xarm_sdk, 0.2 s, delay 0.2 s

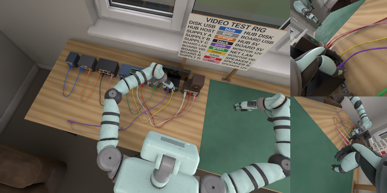R 597 -384 863, 6 0 -100, -1 100 0, 20, tips 13 23 104, 20 56 105, 6 56 106. L 639 46 796, -5 0 -100, 5 100 0, 17, tips 13 -25 104, 20 -55 105, 7 -55 105. Base. Camera 170 59 1792, 36 11 -93, 26 -96 -1
right.set_servo_cartesian([597.3, -384.5, 862.8, -180.0, 3.6, -179.4])
right.set_gripper_position(210)
right.move_thumb(12.7, 23.4, 104.4)
right.move_index(19.9, 56.1, 105.4)
right.move_middle(5.6, 55.7, 105.6)
left.set_servo_cartesian([638.6, 45.9, 795.7, -179.8, -3.0, 177.0])
left.set_gripper_position(178)
left.move_thumb(13.1, -25.3, 104.3)
left.move_index(19.9, -54.7, 105.2)
left.move_middle(6.6, -55.0, 105.5)
base.move(0.0, 0.0, 0.0)

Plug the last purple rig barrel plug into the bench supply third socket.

right.set_servo_cartesian([597.3, -384.5, 862.9, -179.9, 3.6, -179.4])
right.set_gripper_position(211)
right.move_thumb(12.6, 22.7, 104.3)
right.move_index(19.8, 56.3, 105.3)
right.move_middle(5.6, 56.4, 105.4)
left.set_servo_cartesian([636.5, 44.7, 805.6, -179.8, -3.0, 177.0])
left.set_gripper_position(215)
left.move_thumb(13.2, -23.6, 104.5)
left.move_index(19.9, -55.5, 105.1)
left.move_middle(6.0, -57.6, 104.8)
